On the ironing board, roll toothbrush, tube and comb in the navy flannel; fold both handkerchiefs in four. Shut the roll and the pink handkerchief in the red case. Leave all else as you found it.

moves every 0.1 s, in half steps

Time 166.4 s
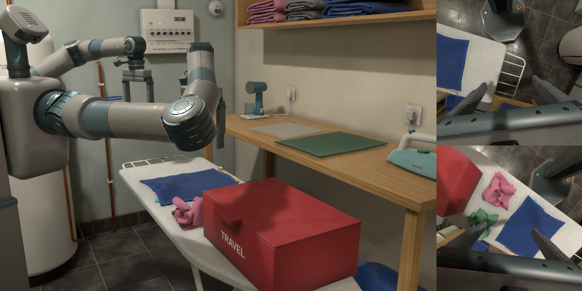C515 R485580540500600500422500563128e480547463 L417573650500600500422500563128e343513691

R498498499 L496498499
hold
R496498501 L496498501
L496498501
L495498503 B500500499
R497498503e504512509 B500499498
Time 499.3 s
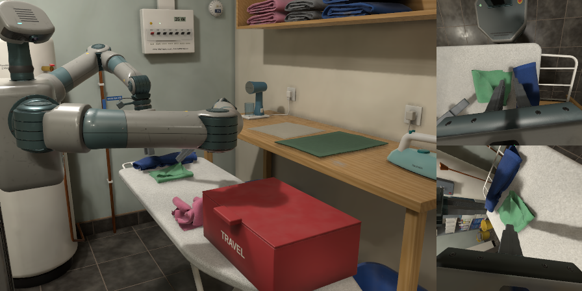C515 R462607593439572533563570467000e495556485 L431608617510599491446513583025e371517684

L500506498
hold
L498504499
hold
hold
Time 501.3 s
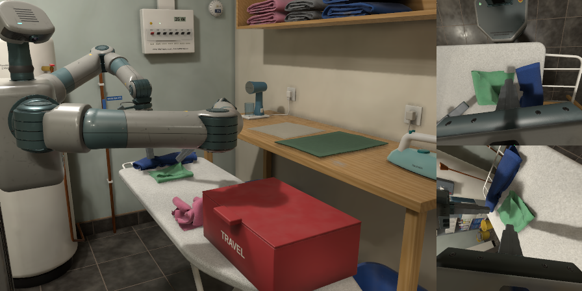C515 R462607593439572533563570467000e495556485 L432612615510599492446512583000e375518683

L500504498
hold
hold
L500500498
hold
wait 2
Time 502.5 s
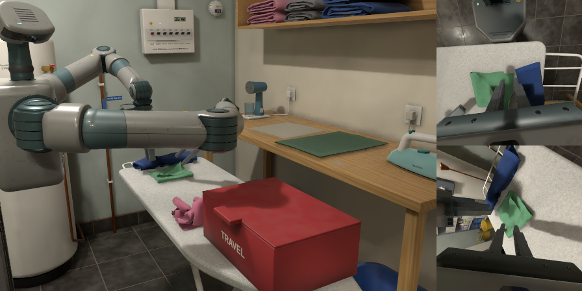C515 R464606591438571533563570467024e495556484 L432614615509599493448511585024e377519683

R540494460501500504500 L500516498509512502500
R541494457 L498520499509512502500
R543496455 L498522499507508502500
R544498452500500498500 L498522499505506503500
R542498453 L498522500505506503500
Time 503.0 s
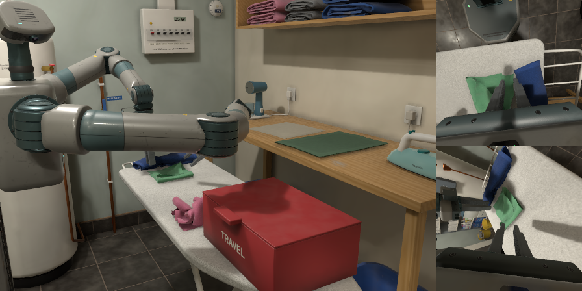C515 R472606583437570534562572467024e495557477 L432618614507600497454506589024e381520681

R544500452 L498524500504504501500
R542500453 L498524500
R539504456 L498524499
R534504461 L498520499
R525504469 L498516499
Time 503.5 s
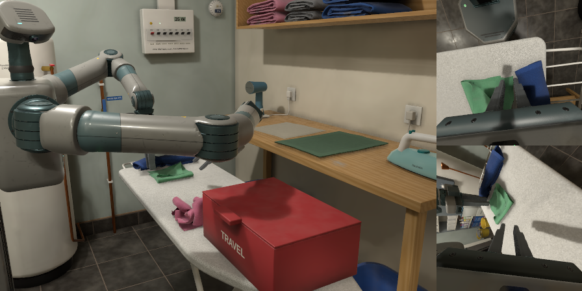C515 R481606574437570534562571467024e495557471 L432623615506600499456504590024e384523680

R519504477 L498512499e509504496
R509502486
hold
hold
hold
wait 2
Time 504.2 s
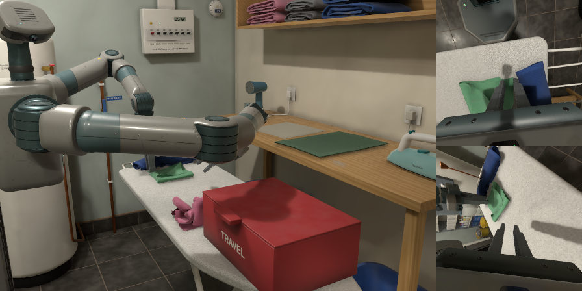C515 R483607571437570533562571467024e494557469 L432624614507600499456504590024e384523680

hold
R496496501 L499500502
hold
hold
R498498500
L498498499
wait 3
L498500500
L498504500
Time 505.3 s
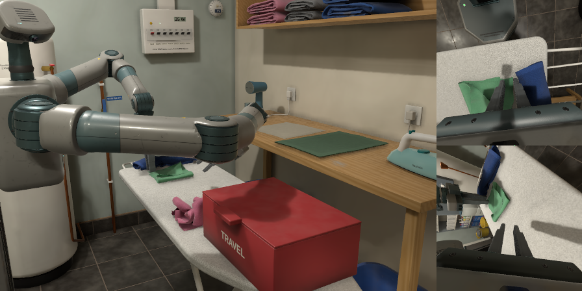C515 R483607571437571533562571467024e494557469 L432624615507600499456504590024e384523680

hold
L498506499
hold
L498504499
hold
hold
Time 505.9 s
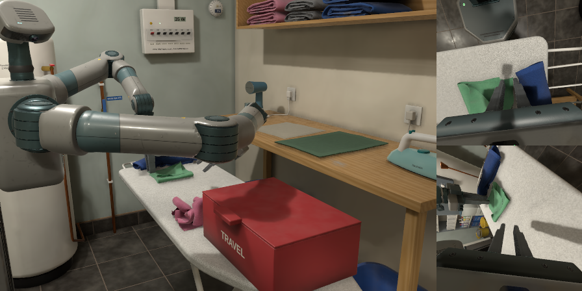C515 R483607571437571533562571467024e494557469 L432625615507600499456504590024e384524680

L498502499500500500494
L500502498
L499504496500500500490
L501502496
L501502494500500500495
